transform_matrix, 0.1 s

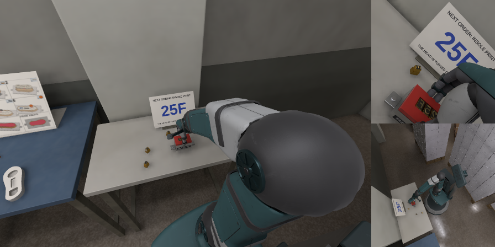R 439 -64 876, 0 0 -100, 98 -20 0, 46, tips 15 13 124, 21 73 125, 4 74 125. Base. Head -27 44. Camera 13 136 1423, 64 -33 -69, -45 -89 0
matrix: 0.202 0.979 -0.003 0.439 0.979 -0.202 -0.001 -0.064 -0.002 -0.003 -1.000 0.876; gripper: 0.046; thumb: 0.015 0.013 0.124; index: 0.021 0.073 0.125; middle: 0.004 0.074 0.125
base: 0.000 0.000 0.000
head: -0.471 0.768

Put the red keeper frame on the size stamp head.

matrix: 0.202 0.979 -0.003 0.439 0.979 -0.202 0.000 -0.064 -0.001 -0.003 -1.000 0.876; gripper: 0.053; thumb: 0.015 0.008 0.124; index: 0.021 0.078 0.126; middle: 0.004 0.078 0.125
